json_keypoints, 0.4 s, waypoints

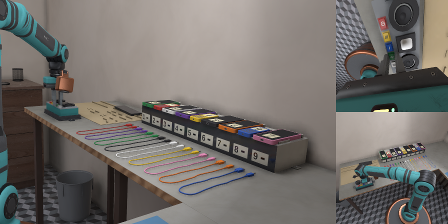R 258 507 64, 0 0 -100, 93 37 0, 17. Camera 289 -1100 360, 29 94 -20, 96 -29 5
{"arm": {"points": [258.5, 507.1, 184.1, 241.2, 500.1, 64.2, 275.3, 513.5, 64.1]}}

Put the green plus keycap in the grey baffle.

{"arm": {"points": [262.9, 508.2, 204.4, 245.6, 501.2, 84.5, 279.7, 514.6, 84.3]}}
